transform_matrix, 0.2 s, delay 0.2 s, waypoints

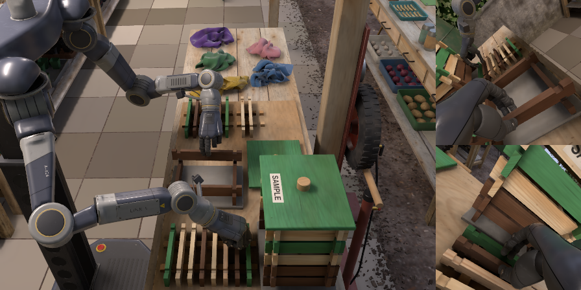R 582 -306 83, 8 0 -100, 100 1 8, 15, tips 15 31 124, 23 61 125, 6 62 126, -10 40 66, -22 39 60. L 482 49 121, 0 -5 -100, 1 100 -5, 8, tips 15 -35 124, 24 -57 126, 6 -58 125, -10 -42 56, -22 -42 51. Base. Camera 597 -1029 1025, -5 77 -63, 100 4 -3
right matrix: -0.011 0.996 0.083 0.582 1.000 0.011 0.000 -0.306 -0.001 0.083 -0.997 0.083; gripper: 0.015; thumb: 0.015 0.031 0.124; index: 0.023 0.061 0.125; middle: 0.006 0.062 0.126; ring: -0.010 0.040 0.066; little: -0.022 0.039 0.060
left matrix: -1.000 0.007 -0.003 0.482 0.008 0.999 -0.051 0.049 0.002 -0.051 -0.999 0.121; gripper: 0.008; thumb: 0.015 -0.035 0.124; index: 0.024 -0.057 0.126; middle: 0.006 -0.058 0.125; ring: -0.010 -0.042 0.056; little: -0.022 -0.042 0.051
base: 0.000 0.000 0.000

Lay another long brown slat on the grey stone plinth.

right matrix: -0.011 0.996 0.083 0.582 1.000 0.011 0.000 -0.305 -0.001 0.083 -0.997 0.083; thumb: 0.015 0.031 0.125; little: -0.021 0.039 0.060
left matrix: -1.000 0.001 -0.002 0.482 0.001 0.999 -0.052 0.049 0.001 -0.052 -0.999 0.100; gripper: 0.000; thumb: 0.016 -0.045 0.121; index: 0.023 -0.053 0.124; middle: 0.006 -0.055 0.124; ring: -0.010 -0.041 0.057; little: -0.021 -0.041 0.051
